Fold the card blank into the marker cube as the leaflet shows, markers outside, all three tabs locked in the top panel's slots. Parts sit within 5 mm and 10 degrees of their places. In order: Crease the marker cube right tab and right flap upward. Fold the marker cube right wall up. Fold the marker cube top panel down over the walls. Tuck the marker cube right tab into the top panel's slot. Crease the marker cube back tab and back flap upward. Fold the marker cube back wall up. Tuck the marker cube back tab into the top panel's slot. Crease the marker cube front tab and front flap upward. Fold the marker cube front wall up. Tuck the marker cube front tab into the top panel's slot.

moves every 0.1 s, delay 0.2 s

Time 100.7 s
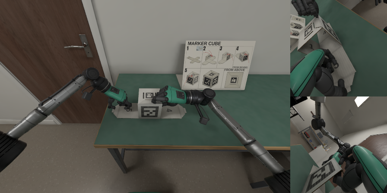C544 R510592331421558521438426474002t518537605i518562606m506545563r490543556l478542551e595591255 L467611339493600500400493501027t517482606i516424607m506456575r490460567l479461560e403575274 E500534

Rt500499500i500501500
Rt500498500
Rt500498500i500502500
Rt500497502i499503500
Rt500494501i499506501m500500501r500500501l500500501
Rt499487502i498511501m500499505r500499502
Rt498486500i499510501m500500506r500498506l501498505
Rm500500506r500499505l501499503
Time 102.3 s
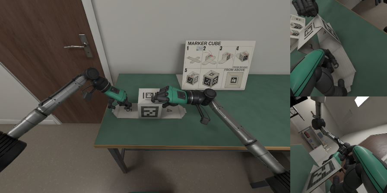C544 R511592331421558522438426474028t516517606i516576607m506544574r490541564l479539558e596591255 L467611339493600500400493501027t517482606i516424607m506456575r490460567l479461560e403575273 E500534

R533500500l500501501e511494494
R522500500
hold
R501500500
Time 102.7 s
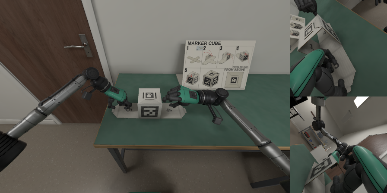C544 R524592331421558522438426474028t516517606i516576607m506544574r490540566l479539559e601588252 L467611339493600500400493501027t517482606i516424607m506456575r490460567l479461560e403575273 E500534

hold
hold
Rt501499503i499503505m500500503r500500501
Rt502492512i500511514m499504520r500497509l500500502
Rt501482517i502522517m498525542r499510538l501500524
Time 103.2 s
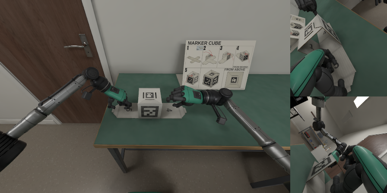C544 R527592331421558522438426474028t516517606i516576607m506544574r490540566l478539560e602588251 L467611339493600500400493501027t517482606i516424607m506456575r490460567l479461560e403574273 E500534

Rt499475513i504523511m498549545r497538553l498520545
Rt499479505i505513504m499557529r498565542l492555541
Rt499489500i503506500m500538510r499557518l492560519
Rt499496499i502502499m500519500r500528502l495543498
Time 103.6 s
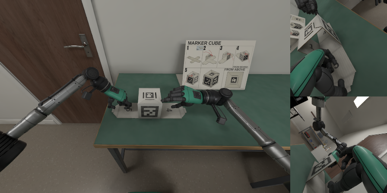C544 R526592331421558522438426474068t517500624i518599625m504566616r489548604l479539586e602588251 L467611339493600500400493501027t517482606i516424607m506456575r490460567l479461560e403574273 E500534

Rm500506499r500511498l500519494
Rt499502501i500496501m500500499r500501499l501492503
R501500500496500501500t499508501i500489501m500492500r500494499l501493503
R502500500492501502500t500512501i500484501m500488500r500489500l501491504
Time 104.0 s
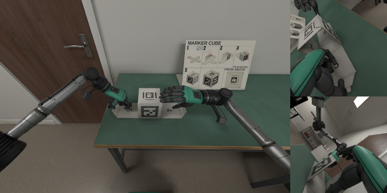C544 R526592331421558522438426474096t516489623i521604624m504605626r488602623l471600605e602588251 L467611339493600500400493501027t517482606i516424607m506456575r490460567l479461560e403574273 E500534

R504499501487502503500t500513501i500488500m500488500r500488500l500494501
R506499501484503503500i500489500m500488500r500488500l500490500
R506499501482503504500i500488500m500488500r500488500l500490500
R506500501482503504500t500502498i500489500m500488500r500488500l500497500
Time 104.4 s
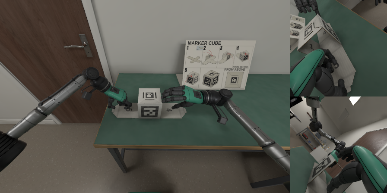C544 R527592331420558516440422483077t515499626i521590625m504594625r488594622l473589609e602588251 L467611339493600500400493501027t517482606i516424607m506456575r490460567l479461560e403574273 E500534

R506500501482503504500t500507499i500495500m500489500r500495500l499498500e504496499
R506500501482503504500t500509500i500497500m500495500r500495500
R505500501482503504500t500511500i500499500m500497500r500497500l500498500
R504501501481503504500i500494499m500497499
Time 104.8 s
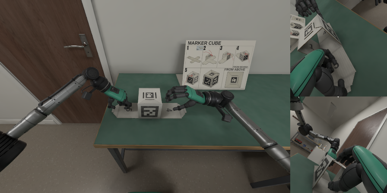C544 R530592331418557506443418504059t515505625i521578625m504581625r488581622l473581609e603587250 L467611339493600500400493501027t517482606i516424607m506456575r490460567l479461560e403574273 E500534

R503500501481502504500t500500499i500499500m500499500
R502500501482502504500t500501500
R502501501482503504500i500503500
R501501501482503504500t500502500e499504494
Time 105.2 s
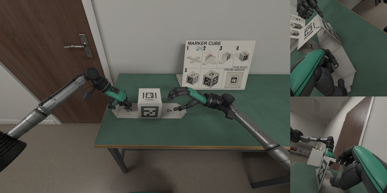C544 R532592331414551492450420532043t515516624i521574625m504576625r488577622l473579609e604586250 L467611339493600500400493501027t517482606i516424607m506456575r490460567l479461560e403575273 E500534

R501501501482503503500i500501500
R500502500482503503500
R499502500482503504500e498504494
R498502500482503504500
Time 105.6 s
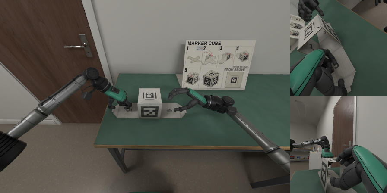C544 R532592331411543483455429555044t515517624i521576625m504576625r488577622l473579609e604587248 L467611339493600500400493501027t517482606i516424607m506456575r490460567l479461560e403575273 E500534

R498502501482503504500
R499502501482503504500
R498502500482503504500
R497503500482503504500e501502494
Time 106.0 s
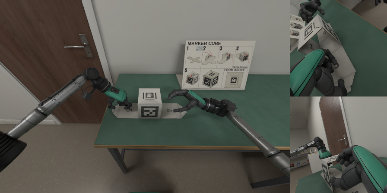C544 R532592331409533477461442572044t515517624i521577625m504576625r488577622l473579609e605588246 L467611339493600500400493501027t517482606i516424607m506456575r490460567l479461560e403575273 E500534

R497503500482503504500e498505493
R497502500482503504500
R497502500482503504500
R497503499482503503500
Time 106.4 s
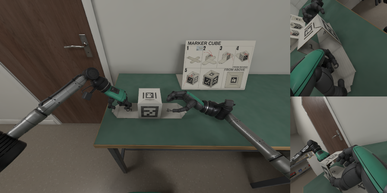C544 R530593331406521473467462586044t515517624i521577625m504576625r488577622l473579609e605589244 L467611339493600500400493501027t517482606i516424607m506456575r490460567l479461560e403575273 E500534

R497503499482502503500
R497502499482502504500
R497502500483503504500
R497502500485503503500e501501495
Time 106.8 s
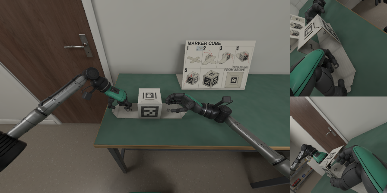C544 R529594331404509473472485595044t515517624i521577625m504576625r488577622l473579609e607587242 L467611339493600500400493501027t517482606i516424607m506456575r490460567l479461560e403575273 E500534

R498501500488502502500
R499501499492501502500
R499500499496501501500
hold
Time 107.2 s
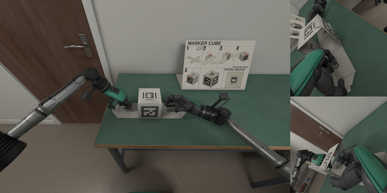C544 R528594331403496476476509597044t515517624i521577625m504576625r488577622l473579609e608586240 L467611339493600500400493501027t517482606i516424607m506456575r490460567l479461560e403575273 E500534

R500500500
hold
R499500500
R492497501
R482495502
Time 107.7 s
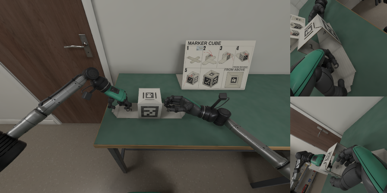C544 R527594331403495477477512597044t515517624i521577625m504576625r488577622l473579609e608586240 L467611339493600500400493501027t517482606i516424607m506456575r490460567l479461560e403575273 E500534

R473496502
R468499501
R470500500
R476499500
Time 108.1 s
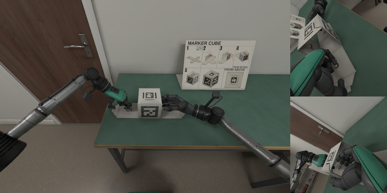C544 R519593332403495477476512596044t515517624i521577625m504576625r488577622l473579609e606587242 L467611339493600500400493501027t517482606i516424607m506456575r490460567l479461560e403575273 E500534

R485498500
R491497500
R497497500
hold
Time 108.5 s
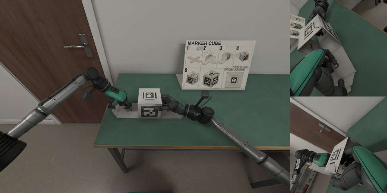C544 R510593332403495477476512596044t515517624i521577625m504576625r488577622l473579609e603590245 L467611339493600500400493501027t517482606i516424607m506456575r490460567l479461560e403575273 E500534

hold
hold
Rt500505500i500495500m500495500r500495500l500496500
Rt500511500i500490500m500489500r500489500l500490500
Rt500512500i500488500m500488500r500488500l500489500
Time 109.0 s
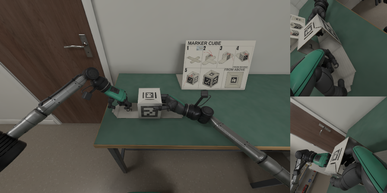C544 R510592332403495477477512597044t515517624i521576625m504576625r488577622l473579609e603590246 L467611339493600500400493501027t517482606i516424607m506456575r490460567l479461560e403575273 E500534

Rt500511500i500490500m500494500r500493500l500490500
Rt500498500i500500499m500495500r500495500
Rt500506498i500495498m500499499r500496500l500496500
Rt501514496i499491498m500498499
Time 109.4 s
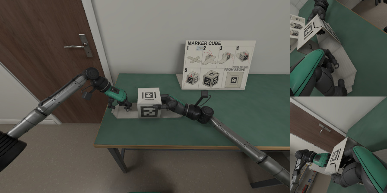C544 R510592332403495477477512597026t515525625i521568626m504565626r488565622l472566609e603590246 L467611339493600500400493501027t517482606i516424607m506456575r490460567l479461560e403575273 E500534

Rt502521494i499489497m500497498
Rt502518495i499488497
Rt502516496i500484496m500496499r500498500l500498500
Rt501511497i500484496
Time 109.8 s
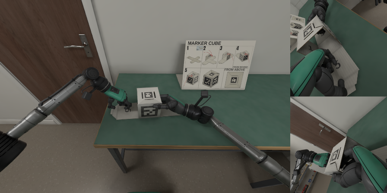C544 R510592332403495477477512597019t515531623i521569626m504562624r488562622l472563609e603590246 L467611339493600500400493501027t517482606i516424607m506456575r490460567l479461560e403575273 E500534

Rm500498500r500497500l500498500
Rt502506499i499488497l500498500
Rt502501500i499492498m500501501r500498500
Ri499494499
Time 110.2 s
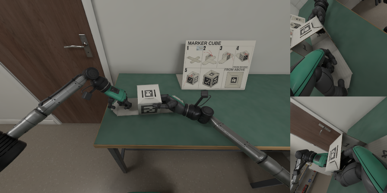C544 R510592332403495477477512597013t514534623i521565625m504558623r488559622l472561609e603590246 L467611339493600500400493501027t517482606i516424607m506456575r490460567l479461560e403575273 E500534

Rt500502499i500499500m500501500r500501500l500501500
Rt499502499i501502500r500502500l500502500
Rt499501499i501502499m500501499r500503500l500503500
Rt499499500i500502500m500502500r500503500l500503500
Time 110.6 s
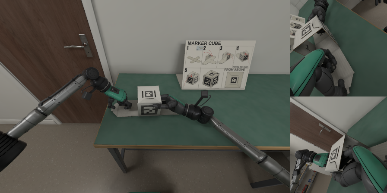C544 R510592332403495477477512597016t515532623i521565626m504559624r488558622l472560609e603590246 L467611339493600500400493501027t517482606i516424607m506456575r490460567l479461560e403575273 E500534

Rt500498500i500502500m500503500r500503500l500503500
Rt500493500i500506500m500509500r500508500l500508500
Rt500487501i500511500m500515501r500516500l499516500
Rt500487501i500510500m500514501l500515500
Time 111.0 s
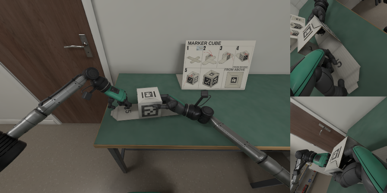C544 R510592332403495477477512597019t514531623i521568626m504562624r488562622l472564609e603590246 L467611339493600500400493501027t517482606i516424607m506456575r490460567l479461560e403575273 E500534

Rt501490501m500509501r500510500
Rm500504501
hold
hold
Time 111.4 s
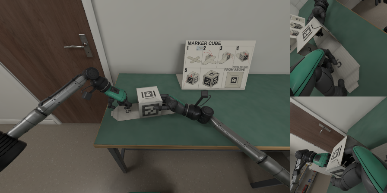C544 R510592332403495477477512597046t515517624i521579625m504577625r488578622l472580610e603590246 L467611339493600500400493501027t517482606i516424607m506456575r490460567l479461560e403575273 E500534

R499501501
R500502502
R500502502
R500500501
Ri500499500
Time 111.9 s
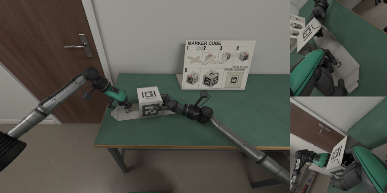C544 R510593333403495477477512596048t515516624i521579625m504578625r488579622l472580610e602590246 L467611339493600500400493501027t517482606i516424607m506456575r490460567l479461560e403575273 E500534

hold
R500500501
R502502507
R506503512
R517502511
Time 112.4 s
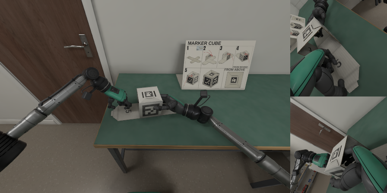C544 R510593333403495477477512597048t515515624i521578625m504578625r488579622l472580610e602590246 L467611339493600500400493501027t517482606i516424607m506456575r490460567l479461560e403575273 E500534

R529502508499499500500e507494500
R538501506499496500500e509491503
R538499506502493500500
R525498506508493499500
